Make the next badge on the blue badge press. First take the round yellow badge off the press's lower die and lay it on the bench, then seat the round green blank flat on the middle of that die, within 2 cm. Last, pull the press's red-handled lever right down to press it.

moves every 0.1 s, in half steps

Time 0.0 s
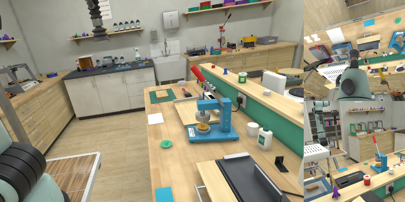C523 R482501313500600500494500600040e390463325

R498498501
Re498500491
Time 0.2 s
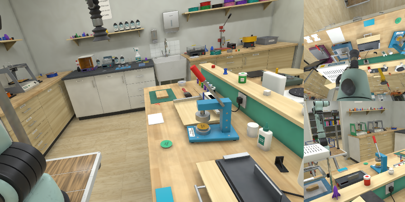C523 R482501313500600500494500600040e390463325

Re497500480
Re496502472
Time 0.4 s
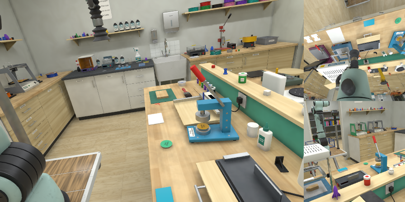C523 R482501313500600500494500600040e389463322

Re496502468
R497498500e497502467
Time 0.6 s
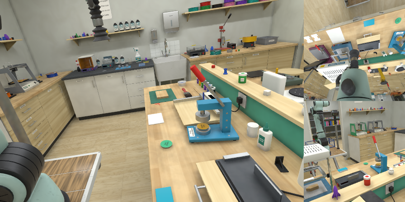C523 R482501313500600500494500600040e389463319

Re497504467
Re499504466
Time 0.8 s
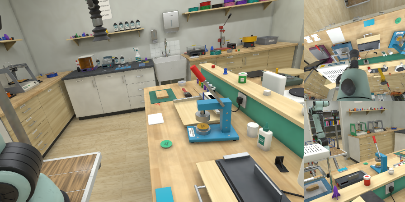C523 R482501313500600500494500600040e389463315

Re499504463
Re501506462
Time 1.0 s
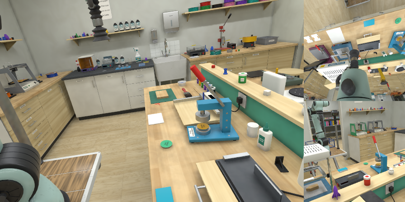C523 R482501313500600500494500600040e389464311

Re499506460
Re503508458
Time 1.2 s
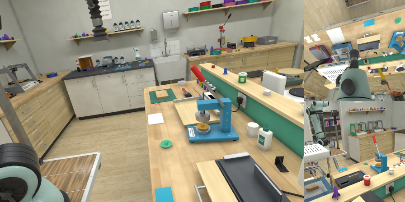C523 R482501313500600500494500600040e389465307

Re503508455
Re504510454
